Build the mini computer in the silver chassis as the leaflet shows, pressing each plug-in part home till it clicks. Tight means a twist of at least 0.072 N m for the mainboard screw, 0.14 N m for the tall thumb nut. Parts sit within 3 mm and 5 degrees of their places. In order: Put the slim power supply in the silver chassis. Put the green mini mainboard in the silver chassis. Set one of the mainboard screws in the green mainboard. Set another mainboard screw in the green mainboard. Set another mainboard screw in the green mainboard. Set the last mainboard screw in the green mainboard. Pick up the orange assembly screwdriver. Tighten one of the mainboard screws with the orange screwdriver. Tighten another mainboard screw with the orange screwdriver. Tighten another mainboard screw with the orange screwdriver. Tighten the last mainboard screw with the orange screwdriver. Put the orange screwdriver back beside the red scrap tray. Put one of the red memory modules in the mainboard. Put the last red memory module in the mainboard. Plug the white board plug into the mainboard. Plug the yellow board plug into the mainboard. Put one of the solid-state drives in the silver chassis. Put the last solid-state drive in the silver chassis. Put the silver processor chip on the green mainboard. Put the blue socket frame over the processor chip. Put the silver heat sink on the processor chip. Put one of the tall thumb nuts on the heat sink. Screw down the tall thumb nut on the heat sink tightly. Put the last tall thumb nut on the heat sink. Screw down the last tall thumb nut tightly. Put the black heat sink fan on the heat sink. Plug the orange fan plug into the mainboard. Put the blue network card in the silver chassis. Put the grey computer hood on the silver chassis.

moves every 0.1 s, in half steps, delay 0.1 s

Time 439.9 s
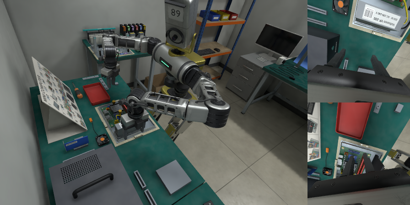C540 R455655469500600500541500591027e443614541 L495661379501600500589499545077e561596358

R466470589500470500500 L436538523501574502500
R466470589500470500500 L435536521501574502500e434514520
R466470589502470499500 L435536521501576502500
R466472589502470499500 L435538521498576501500
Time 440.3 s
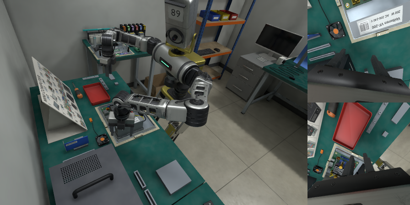C540 R448648488500600499520501598027e450613560 L481670384501600501600499490077e546600362

R469472581500472500500 L435538521498576501500
R473476573500476500500 L438538522500576500500
R479482553500482500500 L440536522501572502500e443526533
R486490534502488499500 L445534519499566503500e450518535
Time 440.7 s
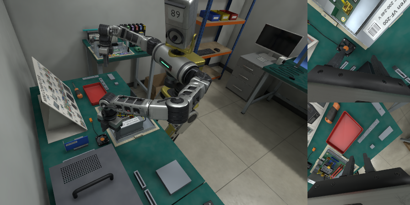C540 R441643505500600499501501600027e459611572 L467678389501600500579499438077e532607369

R494494516503494501500e508494509 L458524514499550503500
L471514508500534500500
L486506504500516500500
hold
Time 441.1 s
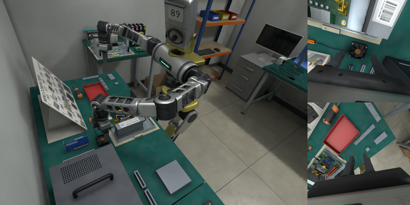C540 R440641508500600500496500600027e460611573 L459683391501600500554499416077e526609373

L500500500501500502500
R500500500
hold
hold
